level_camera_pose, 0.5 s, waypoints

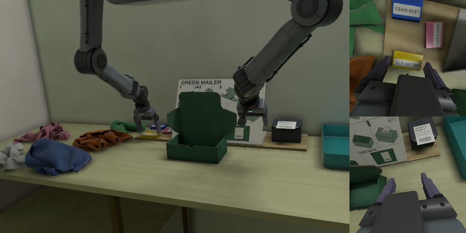R 279 365 1192, 27 75 61, 92 0 -40, 70. L -161 473 1541, 12 95 28, 91 0 -41, 94. Base. Camera 525, -2 26 97, 100 8 0
R570591548527575561592500460070 L460618635512595528591500459094 B500500500

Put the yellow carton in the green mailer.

L460624635512595528591500459094
